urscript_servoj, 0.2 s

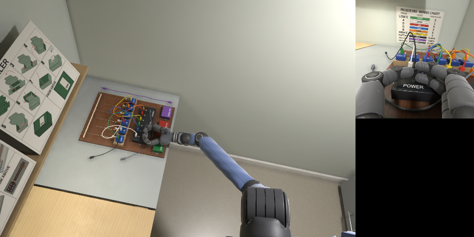R joints -19 24 43 77 -40 22 103, 552 -802 65, 99 0 -12, 1 -100 4, 3, tips 0 -14 159, 15 10 161, -15 13 162. Torso joints 935. Base. Camera 391 41 1557, -1 -56 -83, -98 -16 12
servoj([-0.3358, 0.4172, 0.7418, 1.3368, -0.6975, 0.3804, 1.8000])
rq_move(250)
set_thumb([0.000, -0.014, 0.159])
set_index([0.015, 0.010, 0.161])
set_middle([-0.015, 0.013, 0.162])
set_torso([0.935])
set_base([0.000, 0.000, 0.0000])

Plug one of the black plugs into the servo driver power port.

servoj([-0.3359, 0.4169, 0.7406, 1.3332, -0.6976, 0.3820, 1.7985])
rq_move(255)
set_thumb([0.000, 0.002, 0.149])
set_index([0.015, -0.002, 0.153])
set_middle([-0.015, -0.003, 0.153])
set_base([0.000, 0.000, -0.0001])
